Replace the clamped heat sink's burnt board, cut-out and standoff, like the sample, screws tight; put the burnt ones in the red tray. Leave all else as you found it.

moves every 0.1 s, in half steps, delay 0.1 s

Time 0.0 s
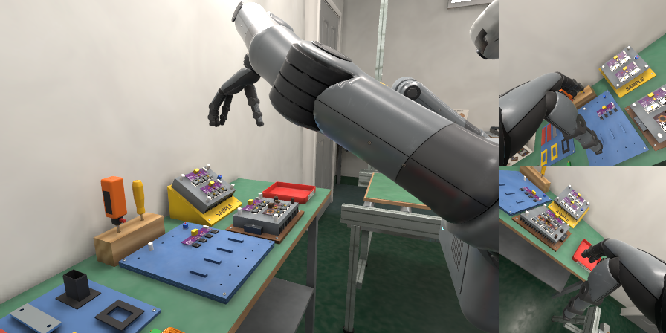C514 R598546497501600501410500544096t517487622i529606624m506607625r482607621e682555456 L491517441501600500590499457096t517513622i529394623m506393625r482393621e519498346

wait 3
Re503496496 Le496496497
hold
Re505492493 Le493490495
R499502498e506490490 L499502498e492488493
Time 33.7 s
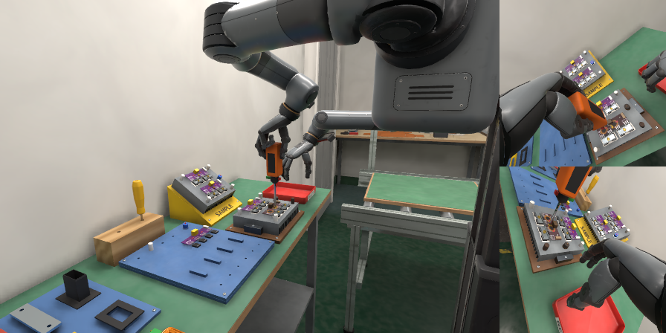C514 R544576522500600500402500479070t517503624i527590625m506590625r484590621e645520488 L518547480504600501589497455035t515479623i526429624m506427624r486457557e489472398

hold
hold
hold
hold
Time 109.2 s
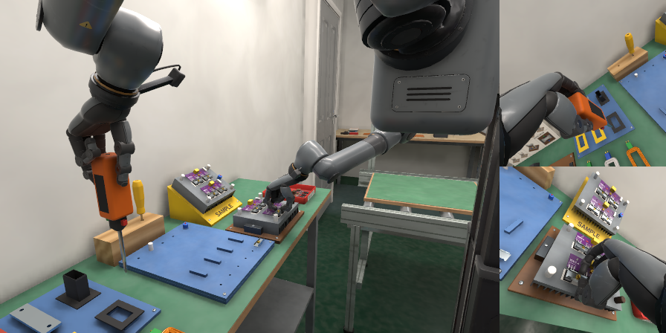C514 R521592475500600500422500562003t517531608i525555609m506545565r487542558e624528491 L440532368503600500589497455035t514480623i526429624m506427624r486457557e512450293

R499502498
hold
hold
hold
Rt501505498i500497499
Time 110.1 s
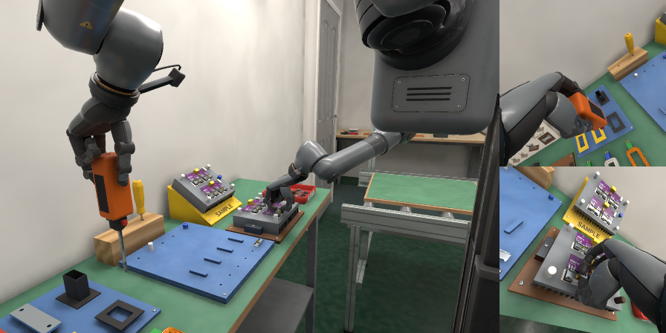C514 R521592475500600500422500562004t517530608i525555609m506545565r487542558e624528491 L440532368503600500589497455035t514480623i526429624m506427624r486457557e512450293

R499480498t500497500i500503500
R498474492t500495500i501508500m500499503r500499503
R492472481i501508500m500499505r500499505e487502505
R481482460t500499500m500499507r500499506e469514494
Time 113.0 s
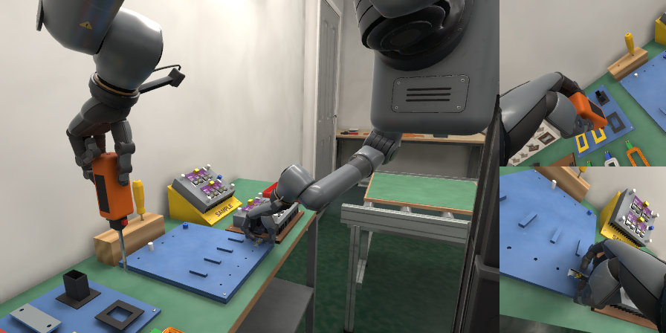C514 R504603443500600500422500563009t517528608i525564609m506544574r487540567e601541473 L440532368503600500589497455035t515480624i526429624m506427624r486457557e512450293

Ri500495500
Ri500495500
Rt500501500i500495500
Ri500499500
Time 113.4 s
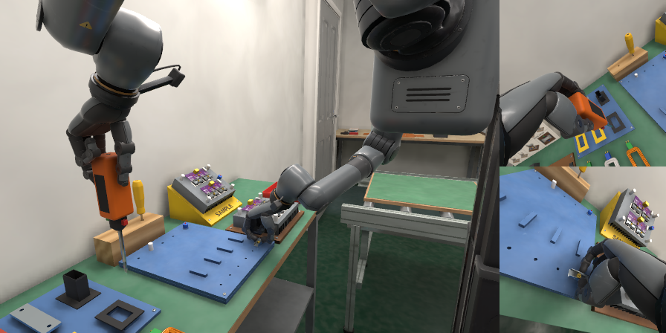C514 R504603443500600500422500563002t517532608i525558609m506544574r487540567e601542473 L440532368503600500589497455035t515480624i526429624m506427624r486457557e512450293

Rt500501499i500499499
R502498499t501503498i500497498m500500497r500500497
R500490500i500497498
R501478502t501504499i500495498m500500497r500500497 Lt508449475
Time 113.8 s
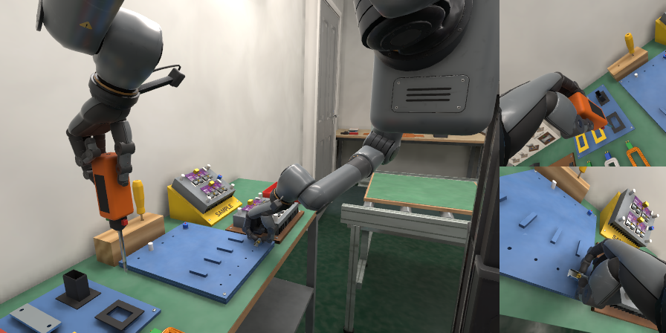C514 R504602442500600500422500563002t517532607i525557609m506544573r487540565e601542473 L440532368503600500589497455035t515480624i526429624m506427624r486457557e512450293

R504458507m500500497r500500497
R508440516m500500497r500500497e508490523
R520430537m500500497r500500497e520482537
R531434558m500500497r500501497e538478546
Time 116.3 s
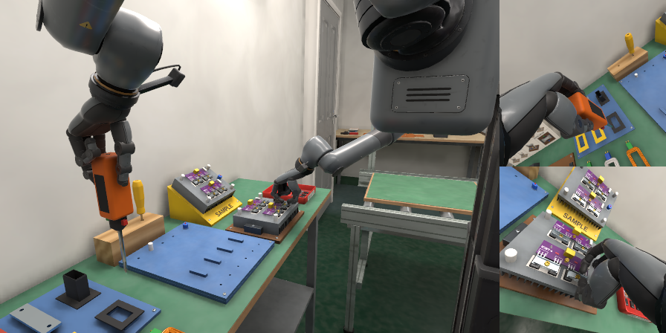C514 R528591488500600500422500562002t517532608i525556609m506545566r487541559e632520496 L440532368503600500589497455035t515480623i526429624m506427624r486457557e512450292

R502504499
R500506500
R500504500 Lt507449476
R500502500
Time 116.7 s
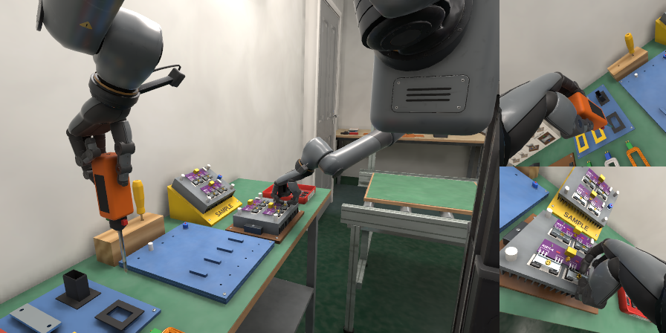C514 R528592488500600500422500562002t517532608i525556609m506545566r487541559e632521495 L440532368503600500589497455035t515480623i526429624m506427624r486457557e512450292

hold
hold
R499500498
R498500496
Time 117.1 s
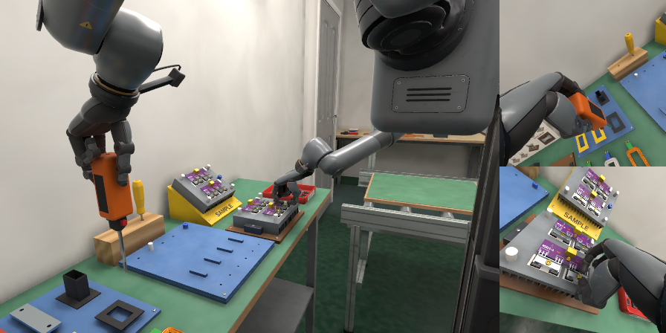C514 R528592488500600500422500562002t517532608i525556609m506545566r487541559e632521495 L440532368503600500589497455035t513480623i526429624m506427624r486457557e512450293

hold
hold
R503500501
R505500504
R504500507
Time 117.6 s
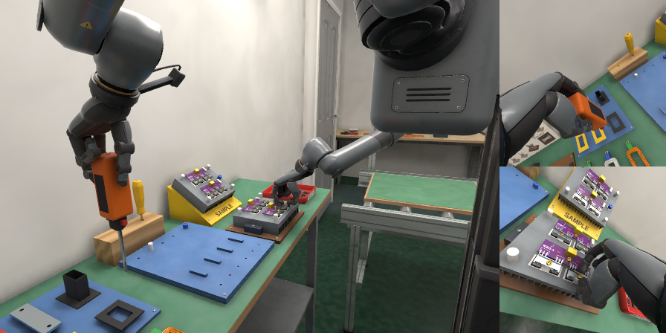C514 R528592487500600500422500562002t517532608i525556609m506545566r487541559e632521495 L440532368503600500589497455035t513480623i526429624m506427624r486457557e512450293

R503502505
R501502502 Lt510449476
R499502498
hold
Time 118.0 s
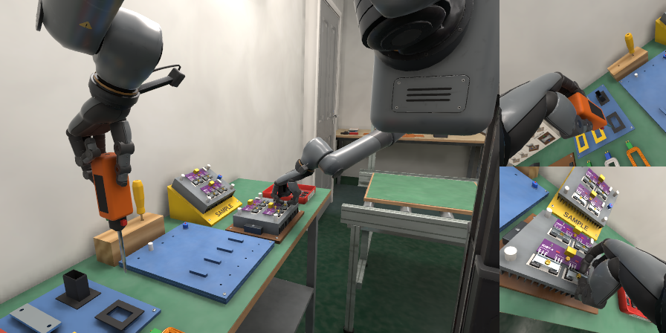C514 R528592488500600500422500562002t518532608i525556609m506545566r487541559e633521495 L440532368503600500589497455035t514480623i526429624m506427624r486457557e512450292

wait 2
Rt500502499i500498499
R502500499t501500500i500499500
Rt500499500i500501500
R500498500t500498500i500502500 L501498502
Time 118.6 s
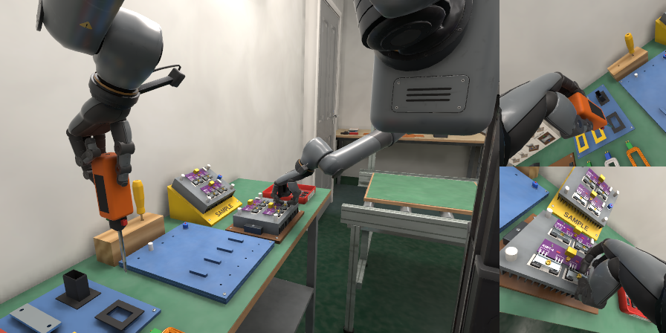C514 R528592488500600500422500562003t518532608i525556609m506545566r487541559e632521495 L440532368503600500589497455035t514480623i526429624m506427624r486457557e512450293

R500490500t500497500i501503500 L506498508
R500480500t500494500i501508500m500499503r500499503 L514498518
R500468500t500489500i501513500m500500505r500499505e500482513 L524498532
R501460502498500501500t500486501i502516500m500499507r500499506 L536500551
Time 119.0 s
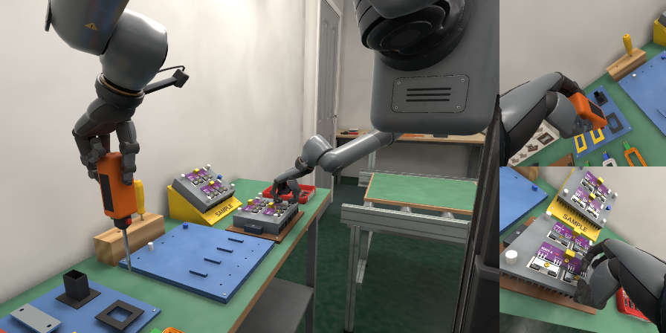C514 R528589487500600500422500562010t518527608i525562609m506544567r487541560e633520495 L442532370503600500589497455035t514480623i526429624m506427624r486457557e511450293

R500464504493498504500t499484507i501517505 L548502569
R499472507488498507500t499485513i501517512m500500504r500500503 L557504581
R496470514483498511500t500489513i501510512 L560504588
R495464516476498515500t500495506i500506508 L564504591e444508543
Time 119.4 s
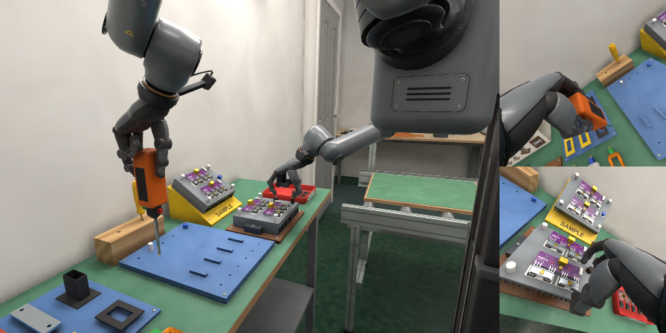C514 R528582488496600494421501561041t517507619i527585619m506544574r487540566e634515498 L453533385503600500589497455035t514480623i526429624m506427624r486457557e505451296

R496460518471496518500t500498502i500502503 L565504592e437506556
R496456518470496520500 L562502591
R496456518470496520500 L563504589
R495456516470496520500 L564504591
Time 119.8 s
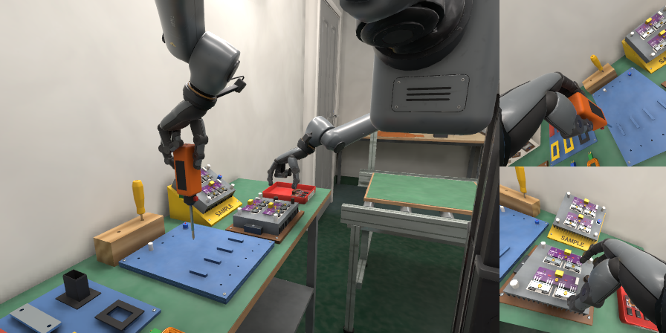C514 R526573491483595474419502559046t517504623i527589624m506544575r487540566e640506502 L466534405503600500589497455035t514480623i526429624m506427624r486457557e492453308

R494458514470496520500 L564504591
R496460514468496521500 L561504590e449514604
R499462512468496521500 L561504590500502500500e458514608
R501464511470496520500 L564504591e467514613
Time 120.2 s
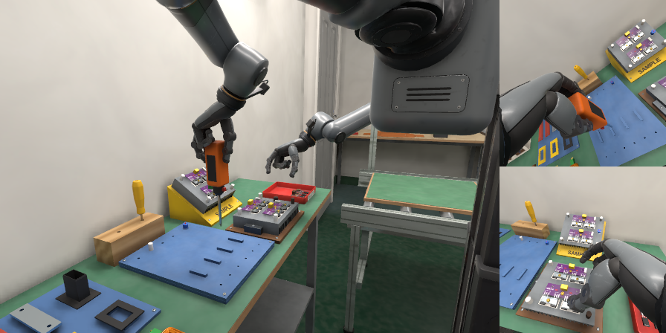C514 R525564493470583452417502555046t517504623i527589624m506544575r487540566e644494505 L480536424503600500589497455035t514480623i526429624m506427624r486457557e480457328

R502466508470494520500 L566504590
R502470504472496520500 L564504591
R504478500477498517500 L561504590
R509488495480498513500 L563504589
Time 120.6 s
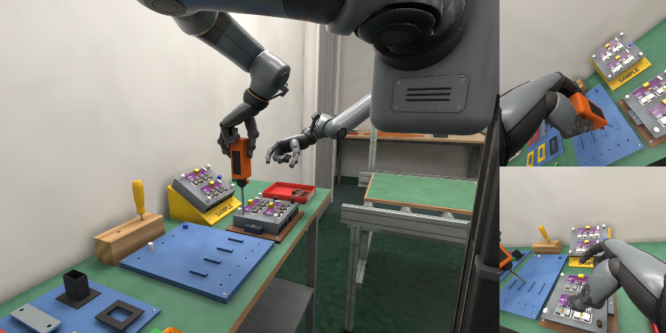C514 R524556494461566436415501552046t517504623i527589624m506544575r487540566e641482508 L494537444503600499589497455035t514480623i526429624m506427624r486457557e475461354

R508492494487498509500 L563504589
R506496494492498506500 L563504589
R503500494 L562504587
R503500496 L558506583
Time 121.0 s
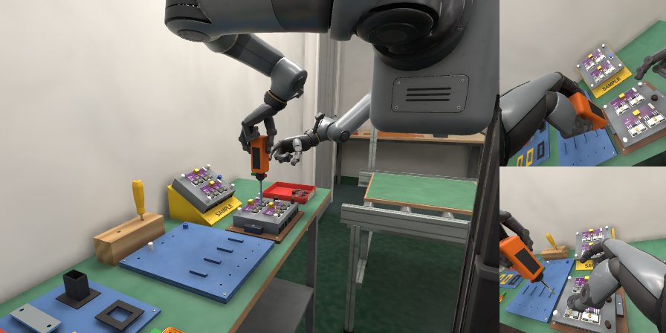C514 R526555493458557430414500551046t517504623i527589624m506544575r487540566e639478510 L507539464503600499589497455035t514480623i526429624m506427624r486457557e479465378

L548512569
L536514555
L522512536
L511508521
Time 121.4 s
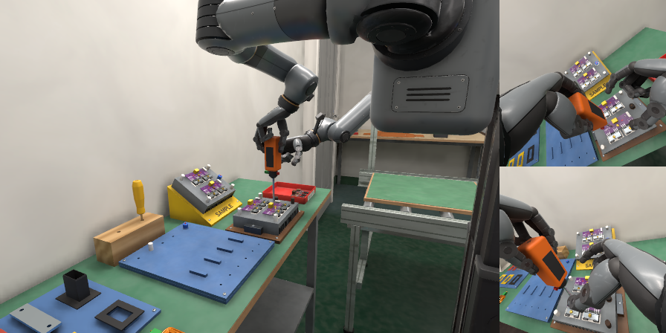C514 R526555493458557430414500551046t517504623i527589624m506544575r487540566e640478510 L517542478503600499589497455035t514480623i526429624m506427624r486457557e487469395

L505504509
hold
hold
hold
hold
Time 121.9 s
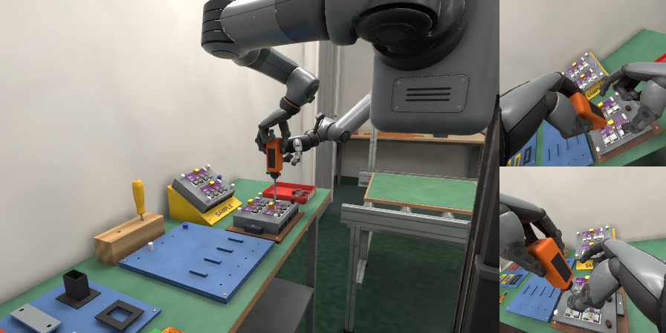C514 R526555492458557430414500551046t517504623i527589624m506544575r487540566e639478510 L518543480503600500589497455035t514480623i526429624m506427624r486457557e489470398

hold
L498498496t510449475
hold
hold
hold
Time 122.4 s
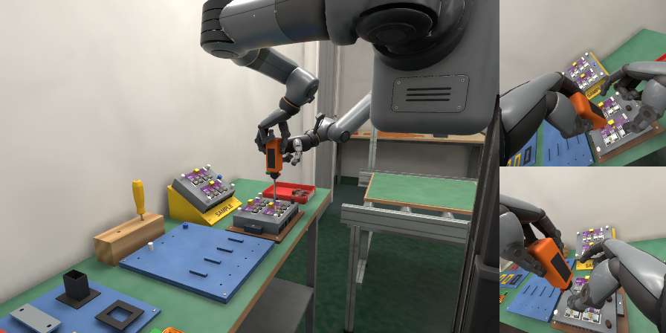C514 R526555492458557430414500551046t517504623i527589624m506544575r487540566e639478510 L518543480503600500589497455035t515480624i526429624m506427624r486457557e489470397

R496508493500502500500
R489518483
R481532469500504500500
R475540461500506500500
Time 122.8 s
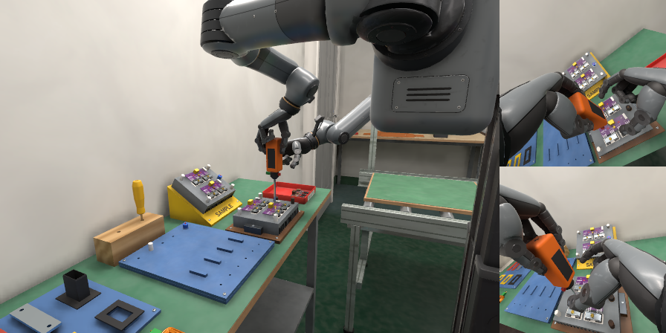C514 R524558490457557430414500552046t517504623i527589624m506544575r487540566e640482509 L518543480503600500589497455035t515480624i526429624m506427624r486457557e489470397

R482536462
R492524468
R505512475
R514502484
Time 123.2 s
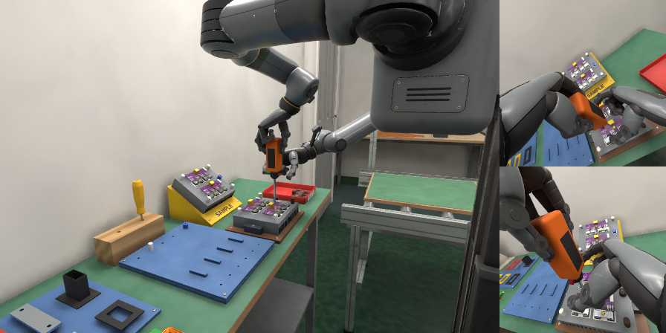C514 R521565483456557431416500554046t517504623i527589624m506544575r487540566e643499503 L518543480503600500589497455035t515480624i526429624m506427624r486457557e489470397

R511500492
L500496500
R500496504i500496500
R499490514
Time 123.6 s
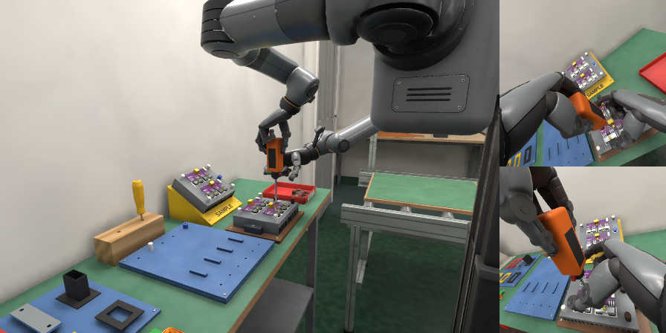C514 R522565481456557431416500554048t517504623i528592623m506544575r487540566e645501501 L518543479504600499589496455035t515480624i526429624m506427624r486457557e489470397

R504480529i499495501
R514470543
R519464549i500499500
R521464548i500501500
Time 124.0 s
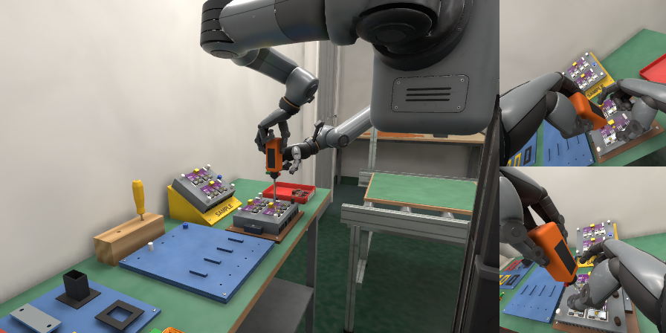C514 R524560489456557431416500554046t517504623i527587624m506544575r487540566e643491506 L518543480503600500589497455035t515480624i526429624m506427624r486457557e489470397

R516474534
R510484519i500501500
R505492509
hold
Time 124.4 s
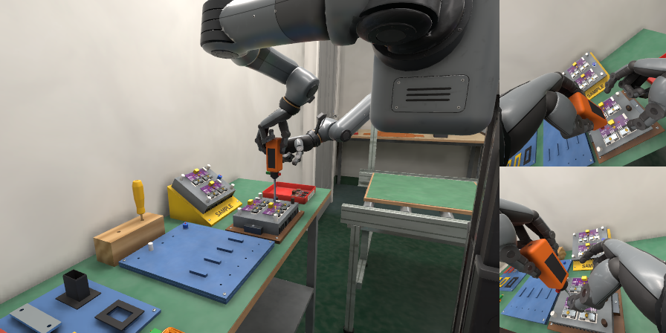C514 R527555495456557431416500554046t517504623i527588624m506544575r487540566e641478509 L518543480503600500589497455035t515480624i526429624m506427624r486457557e489470397

hold
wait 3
R500500496
hold
hold
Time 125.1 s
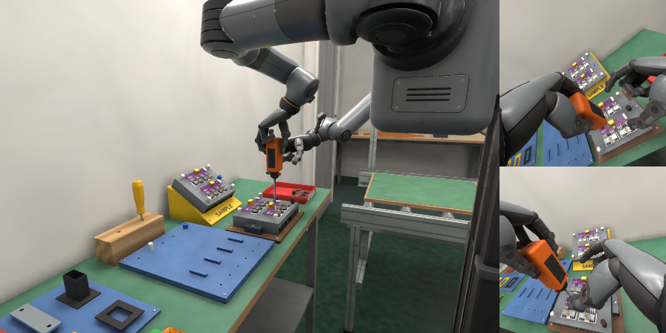C514 R527555495456557431416500554046t517504623i527589624m506544575r487540566e641477509 L518543480503600500589497455035t515480624i526429624m506427624r486457557e489470397

hold
R496504493
R492510484
R483520473
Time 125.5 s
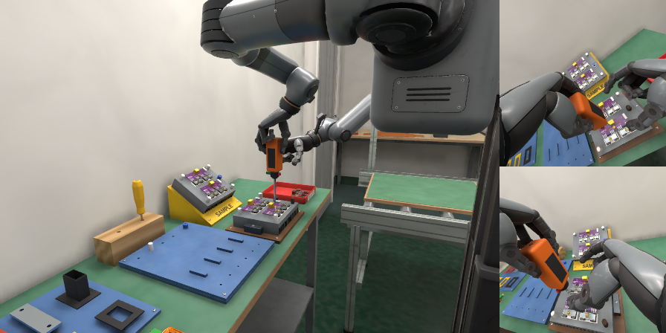C514 R526556494456557431416500554046t517504623i527589624m506544575r487540566e641478509 L518543480503600500589497455035t515480624i526429624m506427624r486457557e489470397

R478530462
R475534457
R476532459
R488522465 Lt508449475
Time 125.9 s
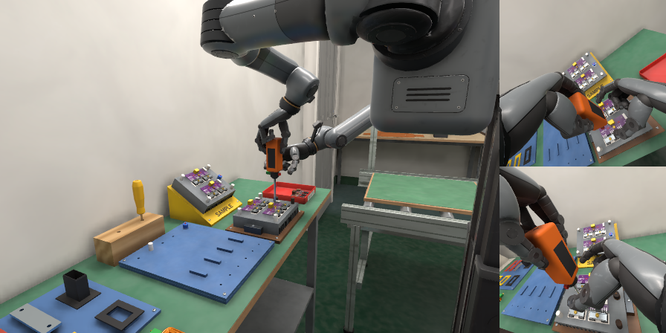C514 R522562486456557431416500554046t517504623i527589624m506544575r487540566e642492506 L518543480503600500589497455035t515480624i526429624m506427624r486457557e489470397

R502512474
R513504482
R516500487
hold
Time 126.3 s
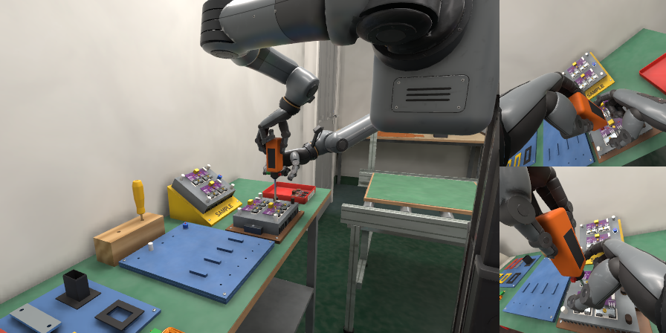C514 R522565481456557431416500554048t517504623i528591624m506544575r487540566e644501502 L518543479504600500589497455035t515480623i526429624m506427624r486457557e489470397

R504500498
R498496505500498500500i500495500
R498490517i500498500
R504480532i500500499
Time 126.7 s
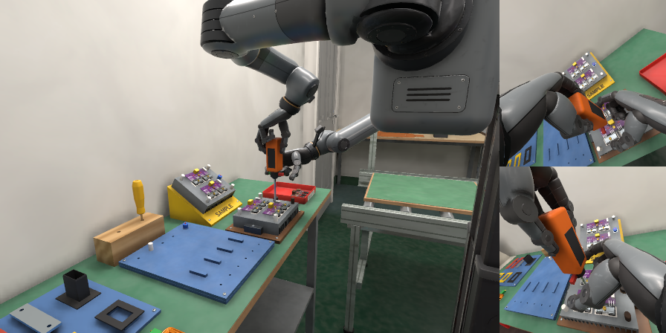C514 R523564482456557431415500553046t517504623i527588624m506544575r487540566e645500502 L518543480503600500589497455035t515480623i526429624m506427624r486457557e489470397

R512470544i500501500
R518466547
R520466546
R514472535
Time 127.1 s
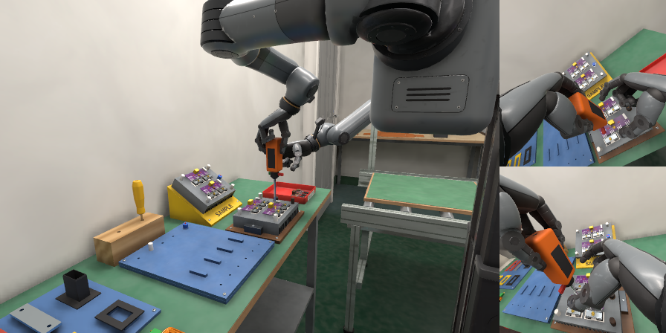C514 R525558491456557431415500553047t517504623i527589624m506544575r487540566e642485508 L518543480503600500589497455035t515480623i526429624m506427624r486457557e489470397

R510482522
hold
R503498501
R502500499
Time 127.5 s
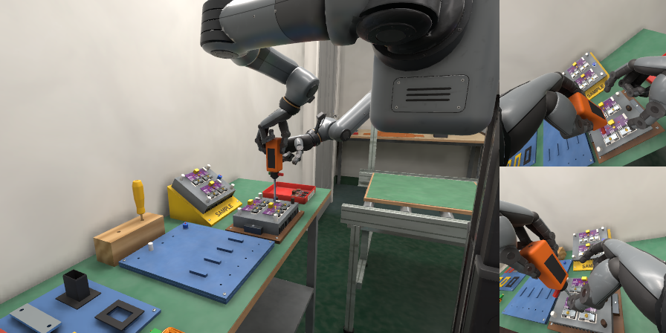C514 R527555495456557431415500553047t517504623i527589624m506544575r487540566e640476509 L518543480503600500589497455035t515480623i526429624m506427624r486457557e489470397

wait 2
L500506500
L501516502
L501516502
L500512500
